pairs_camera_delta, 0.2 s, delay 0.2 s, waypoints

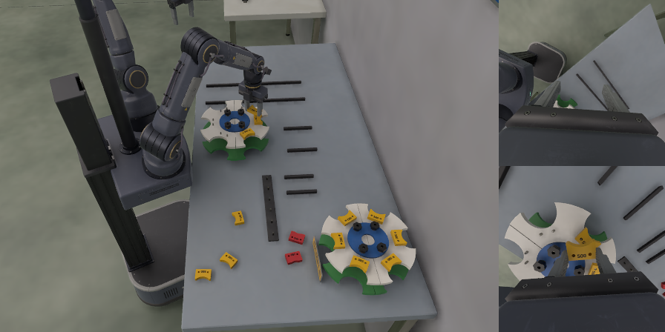R 17 -229 1609, 2 68 73, 80 43 -42, 50. L -282 -638 1686, 1 67 74, 65 -57 50, 81. Base. Camera 2036, -1 -67 -74

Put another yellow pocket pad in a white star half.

R: position x=-37 y=-41 z=+62 rotation rx=+0.3 ry=-6.3 rz=-6.5 grip=-12 | L: position x=+0 y=+0 z=+1 rotation rx=+0.0 ry=+0.2 rz=+0.2 | base forward=+0 left=+0 turn_left=+0.0
